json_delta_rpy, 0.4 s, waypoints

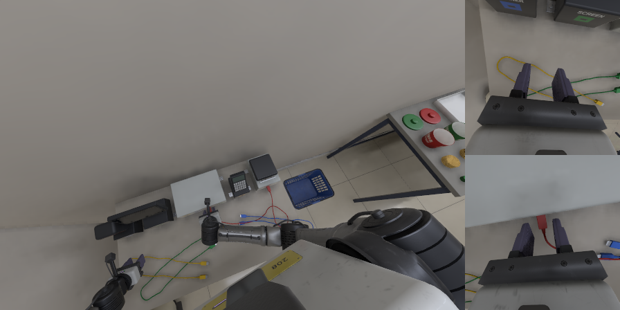R 273 71 72, 45 -7 -89, -16 -99 0, 36. L 240 432 130, 41 -9 -91, -21 -98 0, 40. Camera 209 -26 926, 32 -17 -93, -47 -88 0

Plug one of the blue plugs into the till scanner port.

{"right": {"position": {"x": -31.7, "y": -23.6, "z": 34.6}, "rotation": {"roll": 0.1, "pitch": 0.0, "yaw": 10.3}, "grip": 0.25}, "left": {"position": {"x": -0.1, "y": 0.0, "z": 0.0}}}
